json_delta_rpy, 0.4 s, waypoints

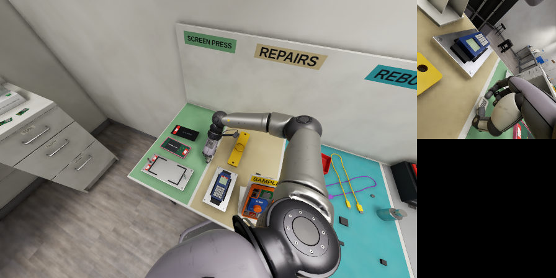R 409 -150 15, 1 0 -100, -64 76 -1, 11, tips 15 23 91, 15 55 92, 6 37 55, -8 35 49. Base. Head -21 55. Camera 119 -28 622, 54 -20 -82, -35 -94 0

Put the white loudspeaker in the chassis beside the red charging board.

{"arm": {"position": {"x": 42.4, "y": 0.3, "z": 42.9}, "rotation": {"roll": 0.4, "pitch": -17.1, "yaw": -0.1}, "grip": 0.00, "thumb": {"thumb_x": 0.3, "thumb_y": 2.7, "thumb_z": -1.3}, "index": {"index_x": 0.5, "index_y": -3.6, "index_z": -1.4}, "middle": {"middle_x": 0.0, "middle_y": 0.0, "middle_z": 0.4}, "ring": {"ring_x": 0.0, "ring_y": -0.5, "ring_z": 0.6}}, "base": {"forward": -0.1, "left": 0.1, "turn_left": 0.0}}
